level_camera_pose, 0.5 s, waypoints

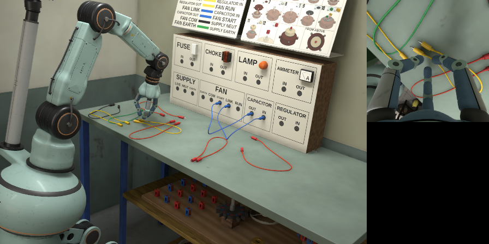R -131 586 1712, -18 98 7, 92 19 -33, 20, tips 0 -18 147, 15 9 146, -15 9 146. Base. Camera 630, 2 34 94, 100 -7 0
R467647678482598507592519467020t500500500i500500500m500500500 B500500500

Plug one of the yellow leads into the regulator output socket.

R465652684481598507592520467020
